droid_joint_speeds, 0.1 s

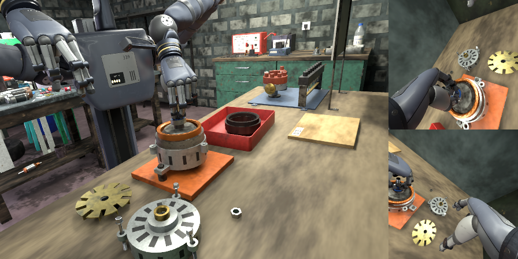R joints 126 63 -101 110 93 -73 34, 511 -257 275, 0 0 -100, 97 26 1, 94, tips 15 -8 124, 23 101 125, 6 101 125, -10 40 66, -21 39 60. L joints 126 14 -118 106 81 -51 78, 513 -38 163, 1 -1 -100, -94 34 -1, 9, tips 15 -35 123, 23 -57 124, 6 -60 124, -10 -40 63, -21 -39 57. Torso joints 608. Camera 1002 -344 345, -75 55 -37, 62 78 -9

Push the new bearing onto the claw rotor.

[0.01, 0.00, 0.00, 0.01, 0.00, -0.01, 0.00, 0.02, 0.000, 0.000, 0.000, 0.000, 0.000, 0.000, 0.000, 0.000, 0.000, 0.000, 0.000, 0.000, 0.000, 0.000, 0.000, -0.01, 0.00, 0.00, -0.02, 0.00, 0.00, -0.01, 1.00, 0.000, 0.000, 0.000, 0.000, 0.000, 0.000, 0.000, 0.000, 0.000, 0.000, 0.000, 0.000, -0.005, 0.007, -0.009, -0.001]
